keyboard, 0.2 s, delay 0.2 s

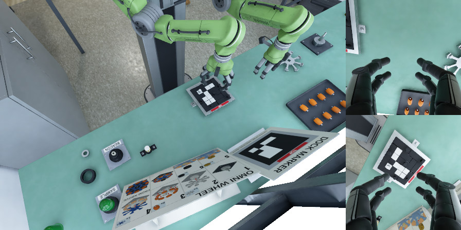R 148 649 464, 0 100 0, 93 0 -38, 58, tips 18 -37 146, 18 37 146, -18 37 146, -18 -37 147. L 391 689 551, -1 100 0, 78 0 63, 57, tips 19 36 146, 18 -37 147, -18 -36 147, -18 36 147. Base. Camera 1589, -4 90 43, 100 5 0

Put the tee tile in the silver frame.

esc
